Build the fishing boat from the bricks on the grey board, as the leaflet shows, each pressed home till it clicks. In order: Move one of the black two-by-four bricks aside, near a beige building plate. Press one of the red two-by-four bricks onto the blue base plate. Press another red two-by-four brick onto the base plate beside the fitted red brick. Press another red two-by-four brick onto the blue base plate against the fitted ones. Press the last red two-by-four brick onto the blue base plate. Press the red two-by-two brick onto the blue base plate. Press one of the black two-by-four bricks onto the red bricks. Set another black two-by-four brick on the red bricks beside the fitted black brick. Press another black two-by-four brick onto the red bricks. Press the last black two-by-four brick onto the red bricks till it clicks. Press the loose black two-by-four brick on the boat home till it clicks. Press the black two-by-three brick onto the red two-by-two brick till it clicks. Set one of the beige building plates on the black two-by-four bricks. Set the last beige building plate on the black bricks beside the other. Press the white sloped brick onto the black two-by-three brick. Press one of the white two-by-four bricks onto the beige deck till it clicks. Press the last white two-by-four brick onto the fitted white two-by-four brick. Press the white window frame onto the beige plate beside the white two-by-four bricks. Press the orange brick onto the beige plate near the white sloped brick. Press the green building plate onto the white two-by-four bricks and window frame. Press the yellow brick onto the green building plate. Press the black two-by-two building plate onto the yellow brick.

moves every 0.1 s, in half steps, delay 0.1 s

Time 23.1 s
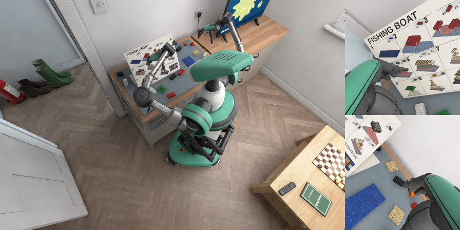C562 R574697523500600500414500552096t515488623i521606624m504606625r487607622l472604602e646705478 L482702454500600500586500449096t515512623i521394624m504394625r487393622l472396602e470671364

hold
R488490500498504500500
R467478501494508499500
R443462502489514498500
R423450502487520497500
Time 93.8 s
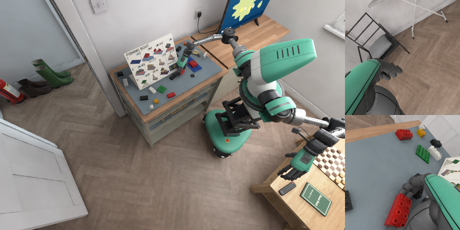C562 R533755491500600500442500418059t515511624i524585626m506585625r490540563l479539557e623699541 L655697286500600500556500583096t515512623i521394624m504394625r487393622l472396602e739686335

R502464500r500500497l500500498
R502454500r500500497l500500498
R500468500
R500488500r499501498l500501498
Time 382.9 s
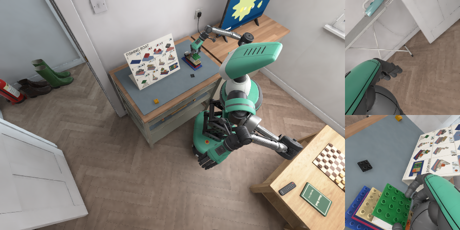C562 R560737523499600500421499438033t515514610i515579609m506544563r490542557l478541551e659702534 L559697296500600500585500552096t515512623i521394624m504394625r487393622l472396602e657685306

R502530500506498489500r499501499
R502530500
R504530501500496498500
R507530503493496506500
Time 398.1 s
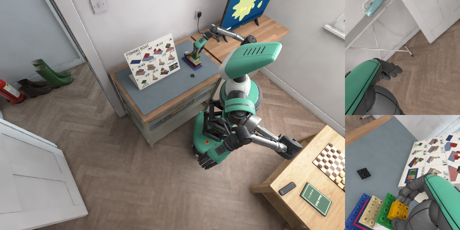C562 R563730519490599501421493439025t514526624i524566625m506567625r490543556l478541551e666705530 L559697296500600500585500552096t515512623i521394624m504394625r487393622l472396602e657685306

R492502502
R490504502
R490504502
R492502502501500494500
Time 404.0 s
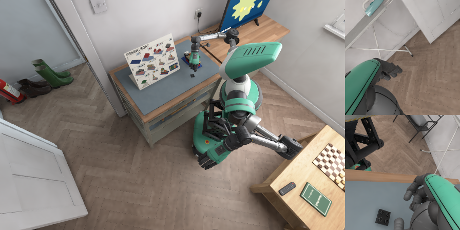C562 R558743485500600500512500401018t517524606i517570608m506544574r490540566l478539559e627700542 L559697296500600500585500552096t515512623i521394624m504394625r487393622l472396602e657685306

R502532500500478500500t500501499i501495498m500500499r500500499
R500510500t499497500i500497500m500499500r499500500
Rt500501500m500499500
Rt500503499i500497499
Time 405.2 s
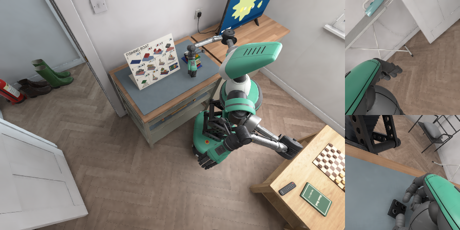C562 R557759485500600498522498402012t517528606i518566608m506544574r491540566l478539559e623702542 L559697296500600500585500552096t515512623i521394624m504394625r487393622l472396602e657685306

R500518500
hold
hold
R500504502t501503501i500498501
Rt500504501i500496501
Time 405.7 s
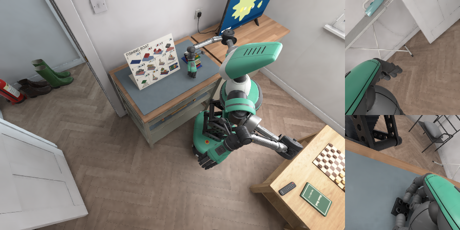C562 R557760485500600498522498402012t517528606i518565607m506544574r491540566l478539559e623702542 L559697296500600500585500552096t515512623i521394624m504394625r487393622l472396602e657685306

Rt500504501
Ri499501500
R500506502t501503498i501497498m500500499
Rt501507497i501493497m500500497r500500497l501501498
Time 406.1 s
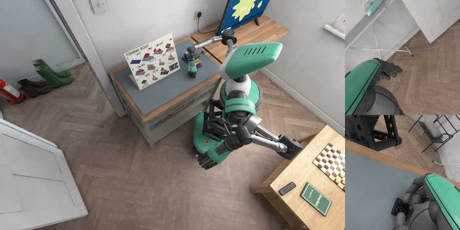C562 R557760485500600498522498402009t517531606i518565607m506544574r491540566l478539559e623702542 L559697296500600500585500552096t515512623i521394624m504394625r487393622l472396602e657685306

Rt501509496i502489496
Rm500500497r500500497l501501497
R500502502t501510496m500500497r499500497
R500496502m500500497l500500498
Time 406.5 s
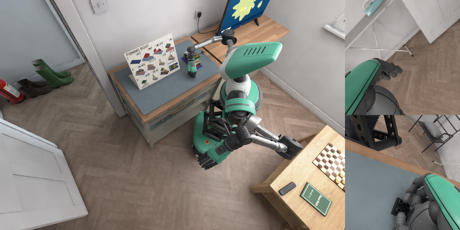C562 R557760485500600498522498402009t517530606i518564607m506544570r490540562l479540556e623702542 L559697296500600500585500552096t515512623i521394624m504394625r487393622l472396602e657685306

R500488502m500500497r500500497l500500498
R500480500
R500474500t501511495i502490495m500500497r500501497l500501498
R502468500
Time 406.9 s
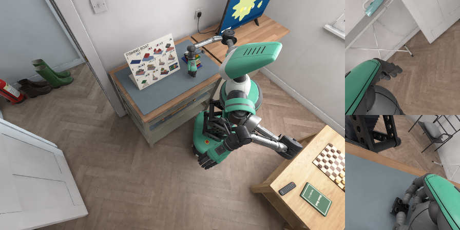C562 R557756485500600499522499402007t517531606i518563607m506544567r490540559l479540554e624702542 L559697296500600500585500552096t515512623i521394624m504394625r487393622l472396602e657685306

R500464498i502489495m500500497r500501498l500501498
R500476498
hold
Rm500501499r499501499l500500499
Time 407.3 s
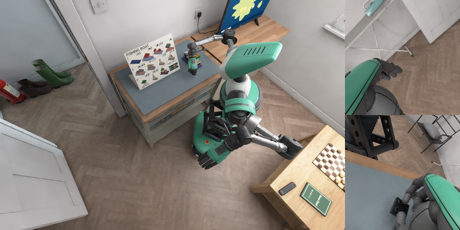C562 R557751485500600499522499402007t517531607i518563608m506545563r490542557l478541551e624701542 L559697296500600500585500552096t515512623i521394624m504394625r487393622l472396602e657685306

hold
R500494502500502500500
R502472510500512500500
R504444520500526500500
R508418537500546500500
R512402557500564500500e580498494
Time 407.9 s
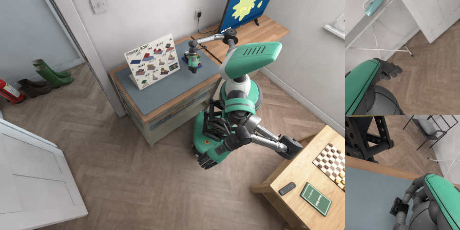C562 R557741490500600499502499400008t517531607i518563608m506545563r490542556l478541551e632700542 L559697296500600500585500552096t515512623i521394624m504394625r487393622l472396602e657685306

R515392572500578500500e585510488
R517400584500582498500
R521440602500580498500
R522486608500572498500
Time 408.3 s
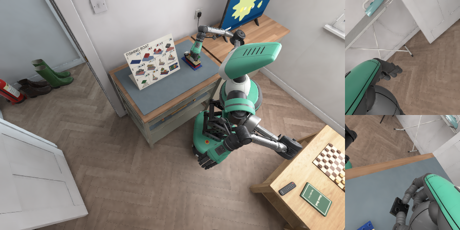C562 R560722505499600499453499412008t517531607i518563608m506545563r490542556l478541551e649702538 L559697296500600500585500552096t515512623i521394624m504394625r487393622l472396602e657685306

R516516585502558498500
R509526551502540500500
R503518522502520500500
R501506506
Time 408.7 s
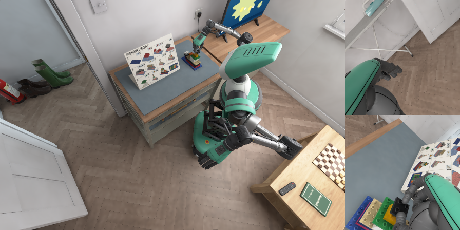C562 R563725521500600499422500437008t517531607i518563608m506545563r490542556l478541551e659702534 L559697296500600500585500552096t515512623i521394624m504394625r487393622l472396602e657685306

hold
hold
R500502500502498510500
R500502498504496520500
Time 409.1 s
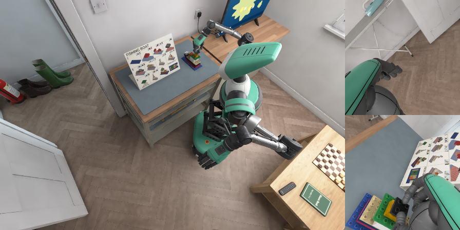C562 R563726521497600500423498437008t517531607i518563608m506545563r490542556l478541551e660703533 L559697296500600500585500552096t515512623i521394624m504394625r487393622l472396602e657685306

R502502498504496522500
R502504498504496520500
R500510500503498514500
R500516500
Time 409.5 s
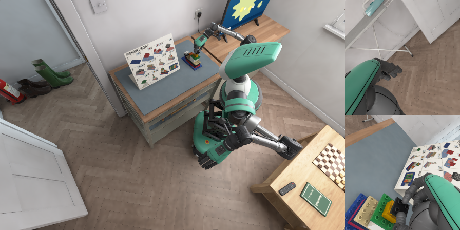C562 R562727520483599503425489434008t517531607i518563608m506545563r490542556l478541551e666705529 L559697296500600500585500552096t515512623i521394624m504394625r487393622l472396602e657685306

R500516500e504510497
R502512500
hold
R500504500
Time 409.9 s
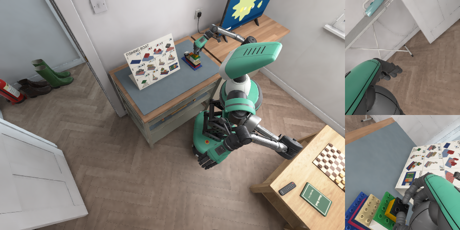C562 R563729520483599503425489435008t517531607i518563608m506545563r490542556l478541551e667706529 L559697296500600500585500552096t515512623i521394624m504394625r487393622l472396602e657685306

R496502501
R492500502
R490500502
R490500502500500498500
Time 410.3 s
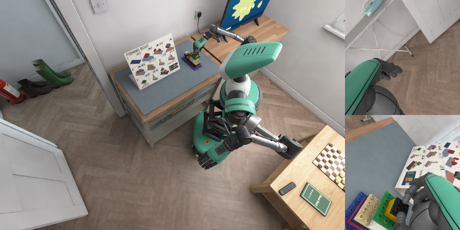C562 R561730521483599503425489435008t517531606i518563608m506545563r490542556l478541551e666706530 L559697296500600500585500552096t515512623i521394624m504394625r487393622l472396602e657685306

R494500499498500492500
R494500499499500484500
R496502501498500480500
R500504500498500482500
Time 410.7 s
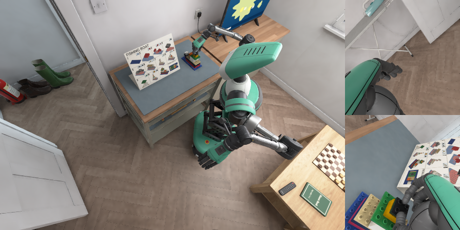C562 R561730521493600502425496435008t518531606i518563608m506545563r490542556l478541551e661704533 L559697296500600500585500552096t515512623i521394624m504394625r487393622l472396602e657685306

R502510500498500490500
R504518499499500496500
R506524499
R506528499
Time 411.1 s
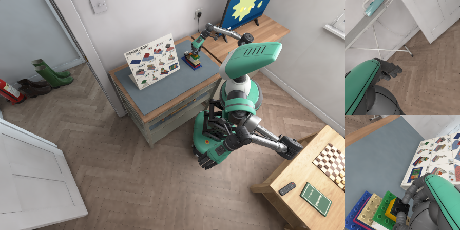C562 R561731521497600501424498435008t517532605i518564607m506545563r490542556l478541551e660703534 L559697296500600500585500552096t515512623i521394624m504394625r487393622l472396602e657685306

R506526499
hold
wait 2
R504514499
R502506500500500500500
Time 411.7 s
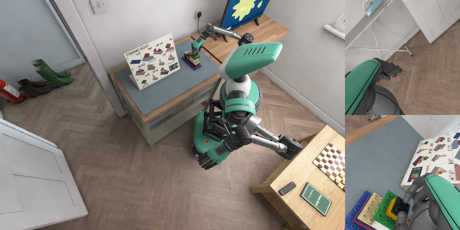C562 R561731521497600501424498435008t517532605i518564606m506545563r490542556l478541551e660703534 L559697296500600500585500552096t515512623i521394624m504394625r487393622l472396602e657685306

R502502502
R500500502t501508497i501491497r500501499
Rt500503499i500497499r500501500
Rt500500499i500501499r500499500
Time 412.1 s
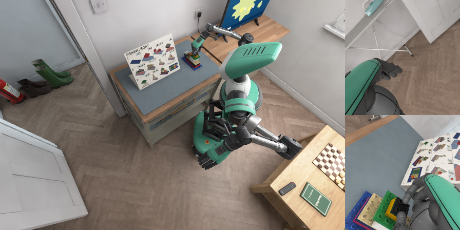C562 R561731521497600501424498435008t517532606i518564607m506545563r490542556l478541551e660703533 L559697296500600500585500552096t515512623i521394624m504394625r487393622l472396602e657685306

Rt500498500i500502500r500499500
Rt500497501i500502500
Rt500496500i500503500
Rt500493500i499507500m500500502r500500502l500499501
Rt499487502i498512500m500499505r500499504
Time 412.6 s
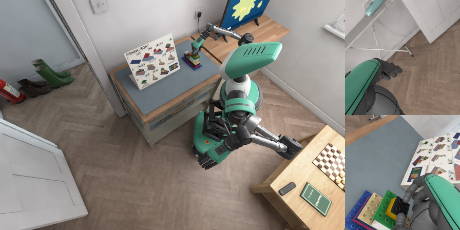C562 R561731521497600501424498435014t517527605i518568606m506545563r490542557l478541551e660703533 L559697296500600500585500552096t515512623i521394624m504394625r487393622l472396602e657685306

Rt498489502i498512501m500500506l501498505
Ri499507501m500500506r500499506l501499504
Ri500501501m500500505
Rt500500499i500499500m500499504r500500504l500500502
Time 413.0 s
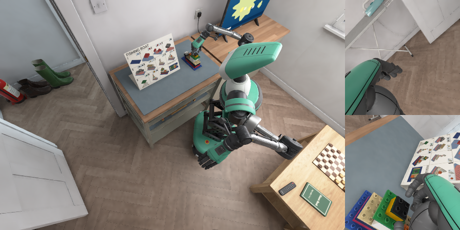C562 R561731521497600501424498435030t515516607i516578608m506544571r490540563l478539556e660703533 L559697296500600500585500552096t515512623i521394624m504394625r487393622l472396602e657685306

R500496500t501500499m500499503r500500502
R502478500r500500502l500500502
R503456504t499497502i499502502
R510434516t499492510i499508511l501500502
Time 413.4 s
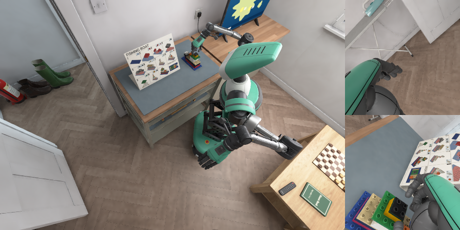C562 R561725522497600501424498435032t515515608i515579609m506543574r490540566l478539558e659703534 L559697296500600500585500552096t515512623i521394624m504394625r487393622l472396602e657685306

R518422535500500498500t499489515i499510517e480504510
R533432561t499487514i500510513
R546452582500500498500t501492508
R554474595499500496500t502496502i500505501
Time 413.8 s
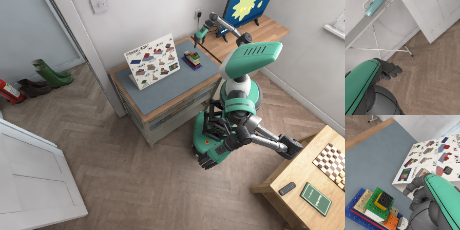C562 R567713533497600501424498435051t515501624i515591625m506543574r490540566l479539559e657703535 L559697296500600500585500552096t515512623i521394624m504394625r487393622l472396602e657685306

R555490599499500496500t501498500
R552500595499500496500t500498500i500502500
R547502588t499499500
R537502570e491502504
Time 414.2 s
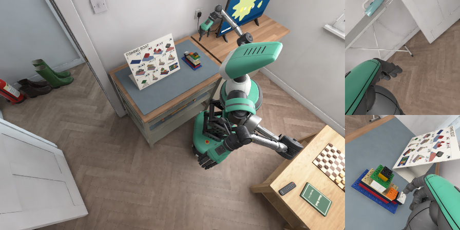C562 R578711554499600499424499435055t516499624i515594625m506543574r490540566l479539559e658702535 L559697296500600500585500552096t515512623i521394624m504394625r487393622l472396602e657685306

R527502552502500498500t499500500
R516500527
hold
hold
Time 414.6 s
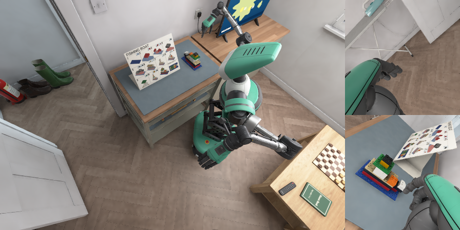C562 R582711561500600500424499435055t515499624i515594625m506543574r490540566l479539559e656702535 L559697296500600500585500552096t515512623i521394624m504394625r487393622l472396602e657685306

hold
hold
hold
hold
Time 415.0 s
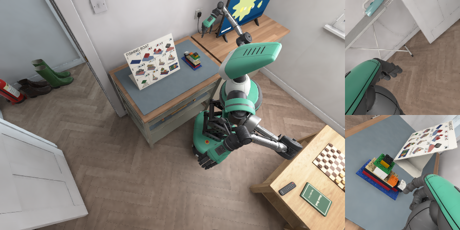C562 R582711561500600500424500435055t515499624i515594625m506543574r490540566l479539559e656702535 L559697296500600500585500552096t515512623i521394624m504394625r487393622l472396602e657685306

R500500500
hold
hold
hold
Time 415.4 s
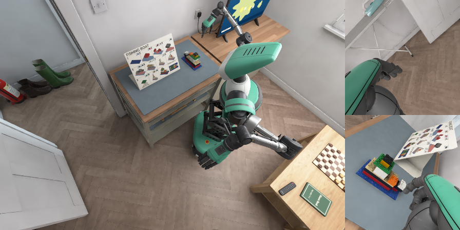C562 R582711561500600500424500435055t515499624i515594625m506543574r490540566l479539559e656702535 L559697296500600500585500552096t515512623i521394624m504394625r487393622l472396602e657685306

done
